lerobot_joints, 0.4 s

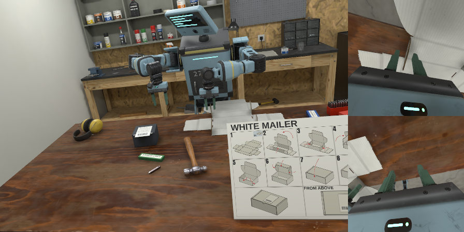R joints 126 39 -103 83 -77 88 -137, 562 -253 140, -1 1 -100, -1 -100 -1, 60. L joints 107 16 -89 91 -94 90 76, 486 27 57, 0 0 -100, -3 100 0, 34. Torso joints 452. Base. Camera 1992 144 633, -91 -21 -37, -17 97 -15
{"right_j1.pos": 126.0, "right_j2.pos": 39.1, "right_j3.pos": -103.4, "right_j4.pos": 82.9, "right_j5.pos": -77.1, "right_j6.pos": 87.9, "right_j7.pos": -137.4, "right_grip.pos": 55, "left_j1.pos": 107.1, "left_j2.pos": 16.2, "left_j3.pos": -89.0, "left_j4.pos": 90.8, "left_j5.pos": -93.8, "left_j6.pos": 89.8, "left_j7.pos": 76.0, "left_grip.pos": 31, "t1.pos": 452.2, "forward.pos": 0.0, "left.pos": 0.0, "turn_left.pos": 0.0}

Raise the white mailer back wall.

{"right_j1.pos": 126.0, "right_j2.pos": 39.1, "right_j3.pos": -103.4, "right_j4.pos": 82.9, "right_j5.pos": -77.1, "right_j6.pos": 87.9, "right_j7.pos": -137.4, "right_grip.pos": 55, "left_j1.pos": 106.1, "left_j2.pos": 16.2, "left_j3.pos": -89.6, "left_j4.pos": 90.7, "left_j5.pos": -94.8, "left_j6.pos": 88.9, "left_j7.pos": 75.9, "left_grip.pos": 31, "t1.pos": 452.3, "forward.pos": 0.0, "left.pos": 0.1, "turn_left.pos": 0.0}
